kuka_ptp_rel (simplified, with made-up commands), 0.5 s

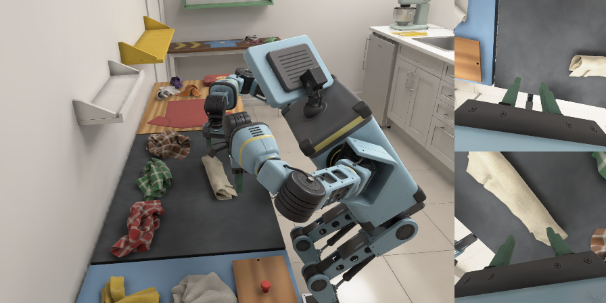R joints 148 35 -100 106 108 -90 -1, 492 -143 899, 0 -3 -100, 95 -32 1, 65. L joints 146 48 -84 115 -68 102 -109, 441 204 959, 0 0 -100, 1 -100 0, 39. Torso joints 265. Base. Camera 517 1195 1600, -4 -88 -46, -100 7 -4

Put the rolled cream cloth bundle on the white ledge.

R: PTP_REL {A1 -3.44, A2 -6.90, A3 2.23, A4 -5.58, A5 -1.98, A6 -0.38, A7 -15.69}
R: GRIP(72.1)
